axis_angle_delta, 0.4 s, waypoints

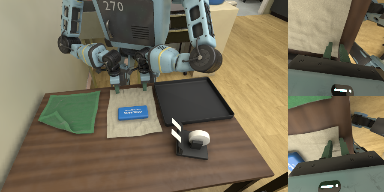R 211 -42 13, 0 0 -100, -92 -40 0, 24. L 145 101 13, 0 0 -100, -92 -39 0, 23. Base. Camera 802 310 623, -68 -22 -70, -29 96 -2

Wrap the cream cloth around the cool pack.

right position: 0.8 0.3 -0.3; rotation: -0.97 0.23 -0.04 0.5; gripper: 0.9
left position: 0.9 0.5 -0.3; rotation: -0.40 -0.90 -0.16 0.2; gripper: 0.9
base: 0.0 0.0 0.0
